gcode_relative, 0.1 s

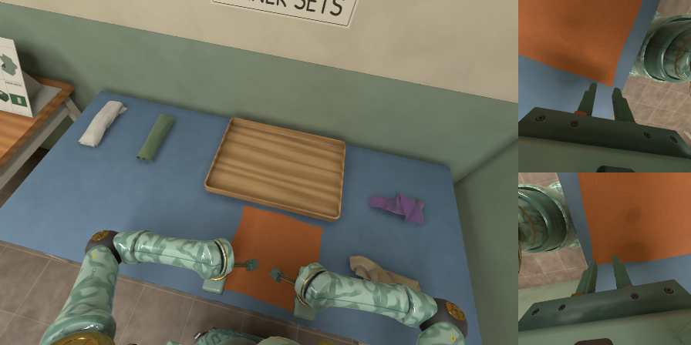R 313 -105 89, 1 0 -100, 100 3 1, 28. L 315 119 85, 1 -1 -100, -100 -4 -1, 29. Base. Camera 192 21 874, 53 8 -85, 23 -97 5

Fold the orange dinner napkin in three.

T1 G91 G1 X-2.3 Y-3.0 Z-4.3 A0.0 B0.0 C-1.0 S28.2
T2 G91 G1 X-0.9 Y-2.6 Z-4.4
